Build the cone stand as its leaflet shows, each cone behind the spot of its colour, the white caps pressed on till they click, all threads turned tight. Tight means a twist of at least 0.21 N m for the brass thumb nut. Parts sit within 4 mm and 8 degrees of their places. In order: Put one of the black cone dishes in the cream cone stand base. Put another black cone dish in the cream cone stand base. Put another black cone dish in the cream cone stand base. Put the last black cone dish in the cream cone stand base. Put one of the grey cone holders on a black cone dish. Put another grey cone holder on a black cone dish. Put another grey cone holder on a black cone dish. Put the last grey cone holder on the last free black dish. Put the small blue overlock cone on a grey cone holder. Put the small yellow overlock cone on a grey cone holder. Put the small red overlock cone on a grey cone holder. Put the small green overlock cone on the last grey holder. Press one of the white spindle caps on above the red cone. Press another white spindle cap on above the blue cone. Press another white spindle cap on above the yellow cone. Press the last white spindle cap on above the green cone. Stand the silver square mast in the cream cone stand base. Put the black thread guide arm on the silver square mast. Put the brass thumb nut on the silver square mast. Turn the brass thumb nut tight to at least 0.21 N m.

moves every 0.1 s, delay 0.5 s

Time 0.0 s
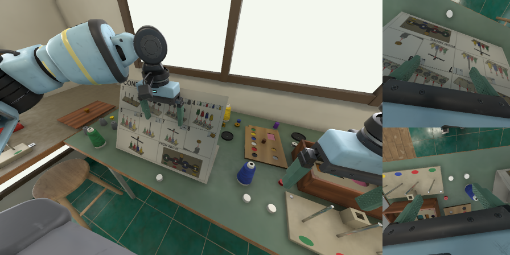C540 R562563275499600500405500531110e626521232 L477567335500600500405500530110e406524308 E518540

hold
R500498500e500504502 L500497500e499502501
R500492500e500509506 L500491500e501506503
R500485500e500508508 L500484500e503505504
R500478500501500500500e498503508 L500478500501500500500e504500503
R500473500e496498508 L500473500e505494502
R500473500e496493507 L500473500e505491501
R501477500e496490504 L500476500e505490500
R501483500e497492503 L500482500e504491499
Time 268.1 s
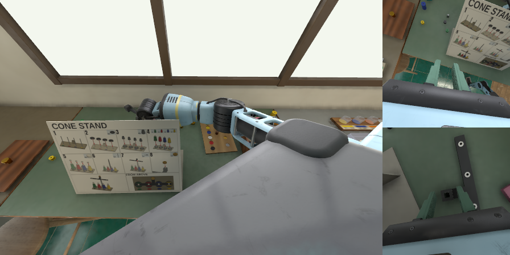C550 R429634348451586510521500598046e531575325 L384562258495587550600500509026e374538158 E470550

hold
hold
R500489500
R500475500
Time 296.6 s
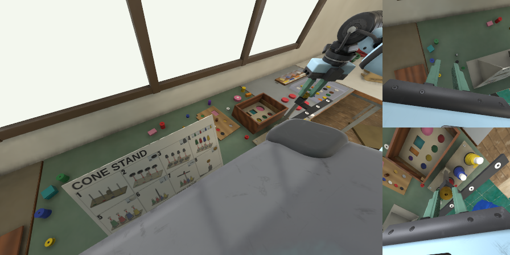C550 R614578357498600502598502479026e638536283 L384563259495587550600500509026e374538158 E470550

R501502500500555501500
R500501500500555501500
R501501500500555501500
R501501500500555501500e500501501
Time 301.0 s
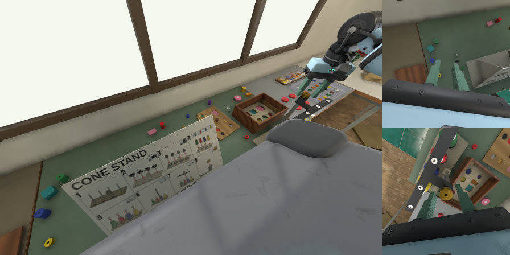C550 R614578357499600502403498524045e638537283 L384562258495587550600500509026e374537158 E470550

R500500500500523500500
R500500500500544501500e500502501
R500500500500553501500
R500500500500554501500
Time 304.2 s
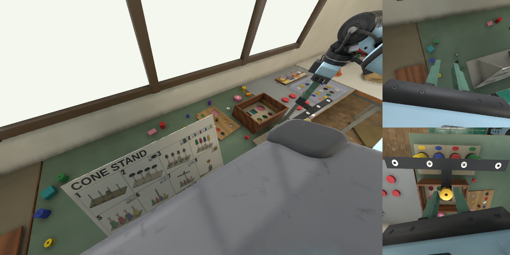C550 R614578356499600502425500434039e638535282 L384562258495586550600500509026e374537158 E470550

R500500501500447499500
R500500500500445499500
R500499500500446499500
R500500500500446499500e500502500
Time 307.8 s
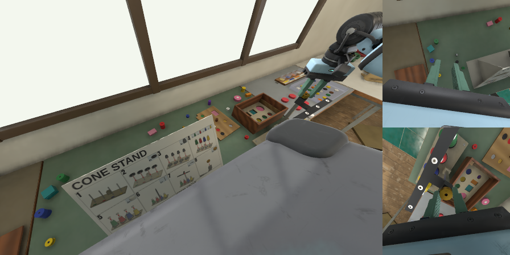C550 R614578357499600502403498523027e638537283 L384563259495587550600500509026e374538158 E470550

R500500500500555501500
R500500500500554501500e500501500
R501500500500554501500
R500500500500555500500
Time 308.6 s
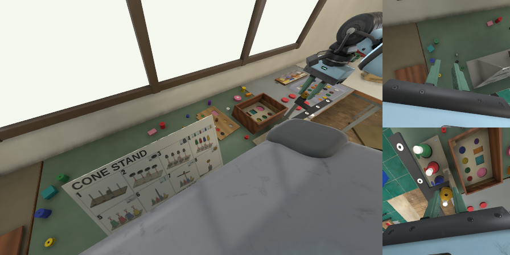C550 R614578357498600502472498596026e638537283 L384563258495587550600500509026e374537158 E470550

R500499500501554500500
R500499500500554500500e500502500
R501499500500555500500
R501499500500555500500
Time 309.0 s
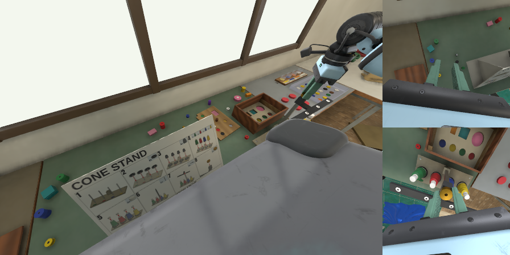C550 R614578357499600501552500585026e638537283 L384562258495587550600500509026e374537158 E470550

R501499500500555500500
R500499500500554500500e500501501
R500499500500554500500
R500499500500555500500
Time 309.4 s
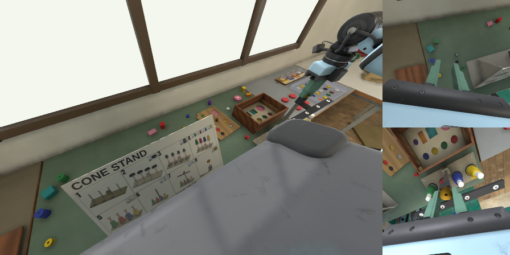C550 R614578357498600502598502520026e638536282 L384562258495587550600500509026e374537158 E470550

R500500500500555501500
R500500500500554501500e500502500
R500500500500554501500
R500500500500555501500
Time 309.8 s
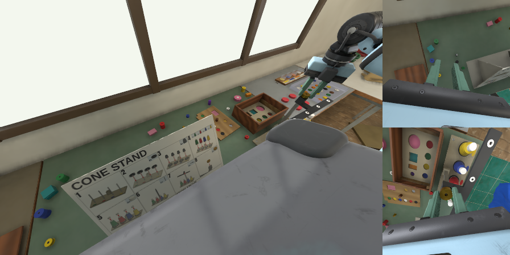C550 R614578357498600502581502441026e638537282 L384562258495586550600500509026e374538158 E470550

R500500500500555501500
R500500500500555500500e500501500
R500499500500551500519
R500499500501531500500
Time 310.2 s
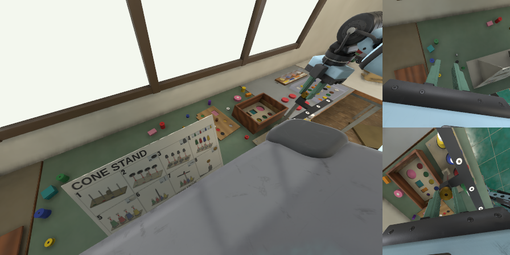C550 R614578357499600502512502401026e638536283 L384562258495587550600500509026e374537158 E470550

R501500500501511500500
R500501500500502500500
R500500500500496500500
R500500500500477499500
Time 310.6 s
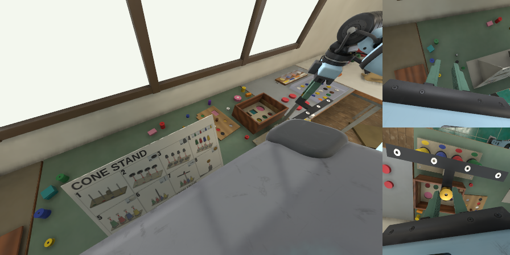C550 R614578357499600501435500424027e638536283 L384562258495587550600500509026e374537158 E470550

R500500500500457499500
R500500500500447499500e500503501
R500500500500445499500
R500500500500445499500
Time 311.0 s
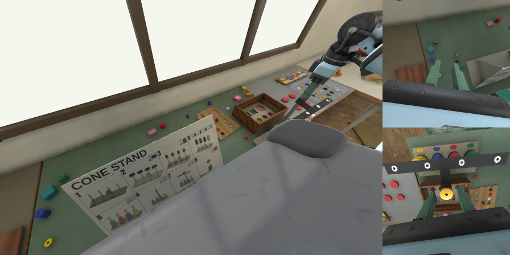C550 R614578357499600502423500437045e638536282 L384562258495587550600500509026e374537158 E470550

R500500500500446499500
R500500500500446499500e500502501
R500500500500446499500
R500500500500445499500
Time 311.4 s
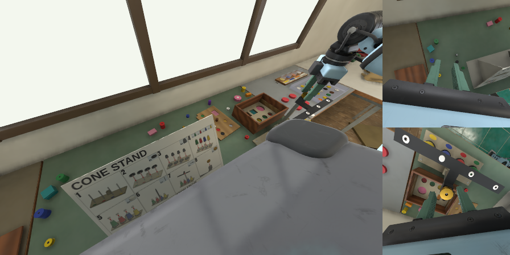C550 R614578357499600502476502403045e638536282 L384562258495586550600500509026e374538158 E470550

R500501500500445499500
R500500500500445499500e500502500
R500499500500446499500
R500500500500446499500
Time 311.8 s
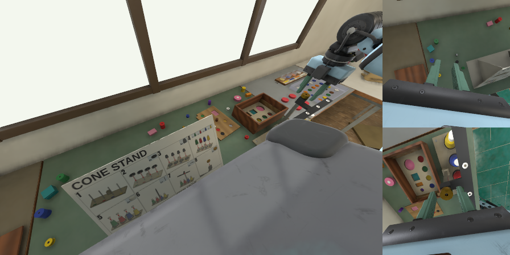C550 R614578357499600502555502416045e638537283 L384562259495586550600500509026e374538158 E470550

R500500500500446499500
R500500500500446499500e500503501
R500500500500445499500
R500500500500445499500
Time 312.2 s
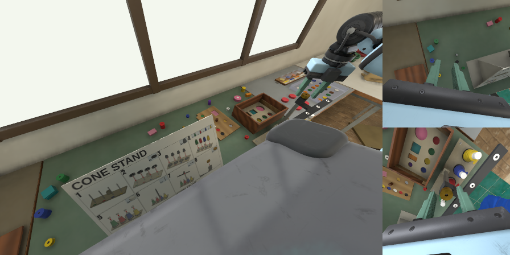C550 R614578357499600502599501484045e638536282 L384562258495587550600500509026e374537158 E470550

R500500500500446499500
R500500500500446500500e500501500
R500500500500445499500
R500500500500445499500
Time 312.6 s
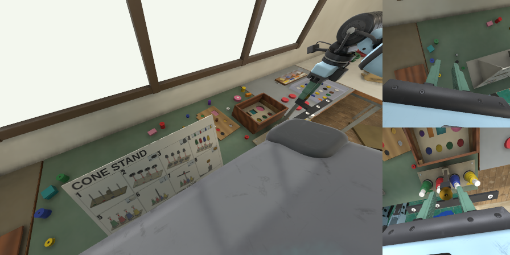C550 R614578357499600502579500561045e638537283 L384562259495586550600500509026e374538158 E470550

R500500500500445499500e500501500
R500500500500446499500
R500500500500446499500
R500500500499445499500e500501500
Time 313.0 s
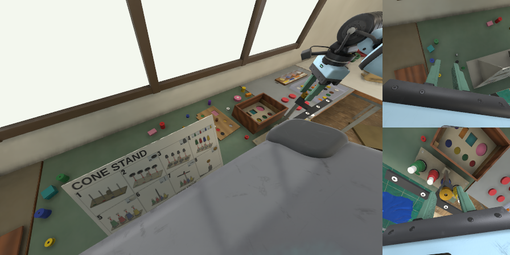C550 R614578357499600502509498600045e638537282 L384562258495587550600500509026e374537158 E470550

R500500500500449499500
R500500500500469499500
R500500500500489500500
hold
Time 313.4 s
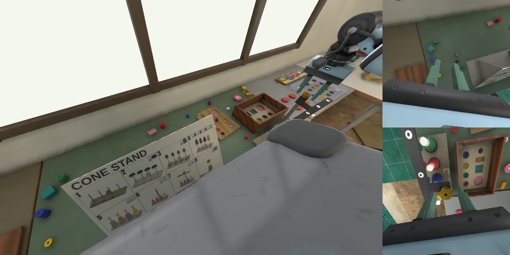C550 R614578357499600502433497574045e638537282 L384562258495587550600500509026e374537158 E470550

hold
R500500500500501500460
R500500500500500500460
R500500500500500500463
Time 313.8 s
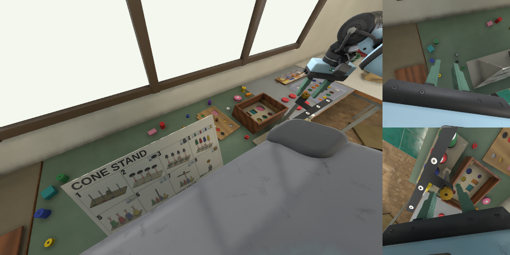C550 R614578357499600502403499524045e638537282 L384562258495587550600500509026e374537158 E470550

hold
R500500500500504500500
R500500500500523500500
R500500500500543500500e500503501
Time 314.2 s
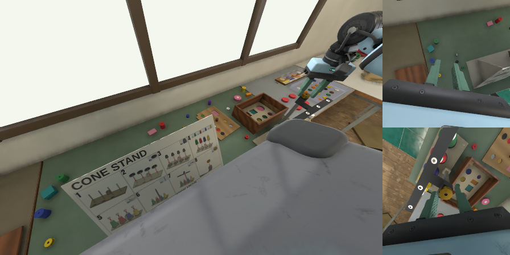C550 R614578357498600502403498524030e638537282 L384562258495587550600500509026e374537158 E470550

R500500500500552501500
R500500500500554501500
R500500500500555501500
R500500500500555501500
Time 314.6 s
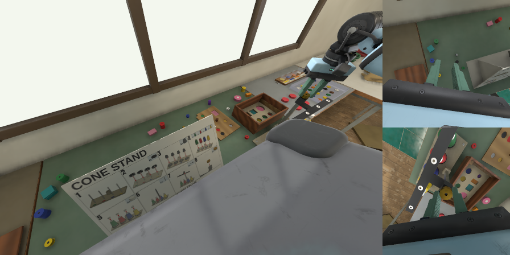C550 R614578357498600502405498530027e638537282 L384562258495587550600500509026e374537158 E470550

R500500500500555501500e500502500
R500500500500555501500
R500500500500554500500
R501500500500554500500
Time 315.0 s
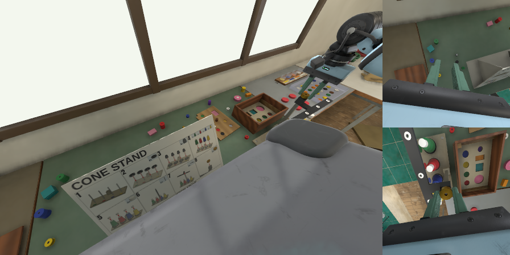C550 R614578357499600502453498588027e638537283 L384562258495587550600500509026e374538158 E470550

R500500500501555501500e501501498
R500500500501555501500
R500500501500555500500
R501500500500555500500
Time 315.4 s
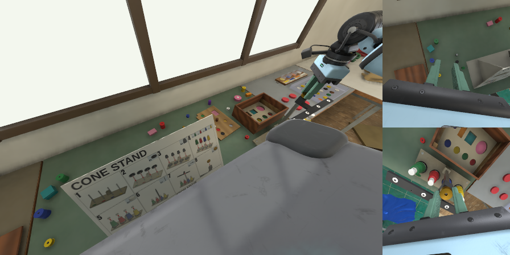C550 R614578356498600501534499594027e638537283 L384562258495587550600500509026e374537158 E470550

R501500500500554500500e500501500
R501500500500554501500
R500499500500555501500
R500499500500555500500
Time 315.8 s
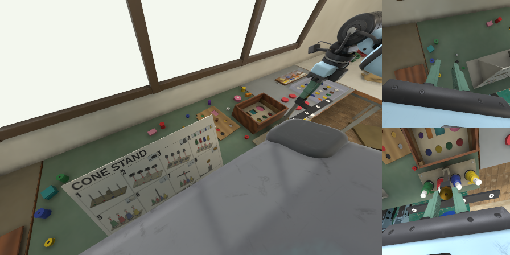C550 R614578357498600502592501539027e638537282 L384562258495586550600500509026e374538158 E470550

R500499500500554500500e500502501
R500499499500554501500
R500499500500555501500
R500500500500555501500
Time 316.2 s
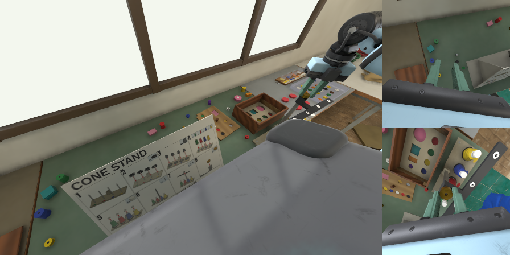C550 R614578357498600502591502459027e638536282 L384562258495587550600500509026e374537158 E470550

R500500500500555501500e500501500
R500500500500554501500
R500500500500554501500
R500499500501551501519
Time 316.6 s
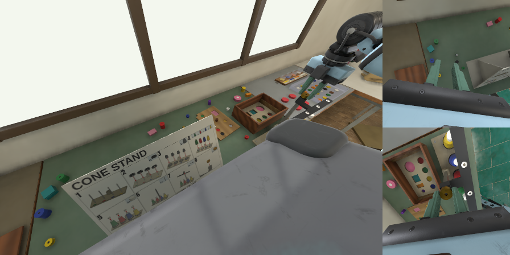C550 R614578357499600502532502405027e638537282 L384562259495587550600500509026e374538158 E470550

R500499500501532500500
R500500500500511500500
hold
R500500500500496500500
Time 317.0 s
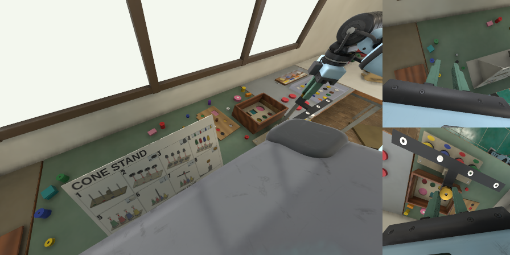C550 R614578357499600501452501412027e638536283 L384562258495587550600500509026e374538158 E470550

R500500500500477499500e500504501
R500500500500457499500
R500500500500447499500
R500500500500446499500
